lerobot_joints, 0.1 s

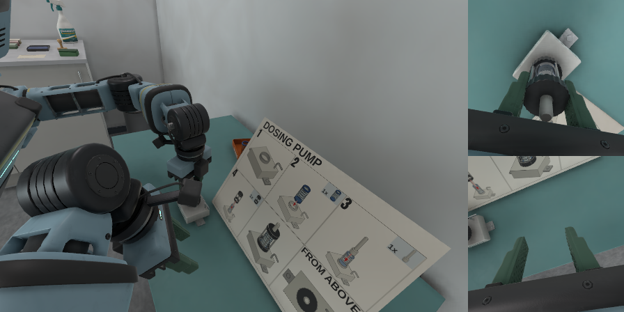R joints 125 54 -62 128 -101 101 66, 496 -235 167, 47 2 -88, 4 -100 0, 50. L joints 131 7 -85 77 -86 96 -162, 549 -18 81, 1 0 -100, 80 60 1, 43. Torso joints 263. Base. Camera 477 -435 515, 33 73 -60, 93 -35 9
{"right_j1.pos": 125.0, "right_j2.pos": 54.5, "right_j3.pos": -62.3, "right_j4.pos": 127.6, "right_j5.pos": -100.6, "right_j6.pos": 101.5, "right_j7.pos": 66.2, "right_grip.pos": 45, "left_j1.pos": 131.2, "left_j2.pos": 6.6, "left_j3.pos": -85.3, "left_j4.pos": 77.3, "left_j5.pos": -86.3, "left_j6.pos": 96.2, "left_j7.pos": -161.9, "left_grip.pos": 39, "t1.pos": 263.4, "forward.pos": 0.0, "left.pos": 0.0, "turn_left.pos": 0.0}

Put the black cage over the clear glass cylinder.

{"right_j1.pos": 125.0, "right_j2.pos": 54.5, "right_j3.pos": -62.3, "right_j4.pos": 127.6, "right_j5.pos": -100.6, "right_j6.pos": 101.5, "right_j7.pos": 66.2, "right_grip.pos": 45, "left_j1.pos": 131.1, "left_j2.pos": 6.4, "left_j3.pos": -85.6, "left_j4.pos": 77.3, "left_j5.pos": -86.4, "left_j6.pos": 96.3, "left_j7.pos": -162.1, "left_grip.pos": 52, "t1.pos": 263.3, "forward.pos": -0.1, "left.pos": 0.0, "turn_left.pos": 0.0}
